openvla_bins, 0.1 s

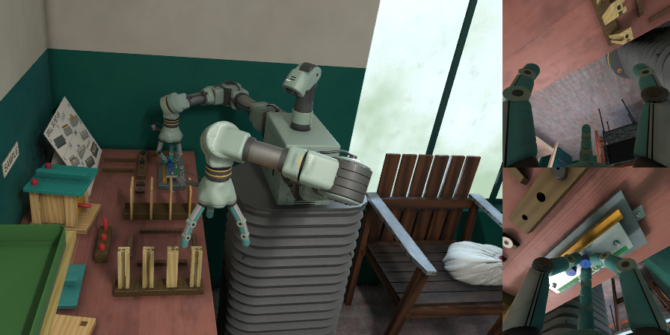R -331 -33 1994, -10 89 44, 87 -14 48, 14, tips 0 -16 146, 13 7 145, -12 7 145. L -90 153 1162, -10 89 44, -18 -45 87, 142, tips 0 82 147, 71 -41 147, -71 -41 147. Base. Camera 946, 10 -89 -44

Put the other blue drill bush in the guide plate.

128 129 129 128 128 128 0 128 128 128 128 128 128 128 128 128 128 128 128 128 128 128 255 128 128 128 128 128 128 128 128 128 128 128 128
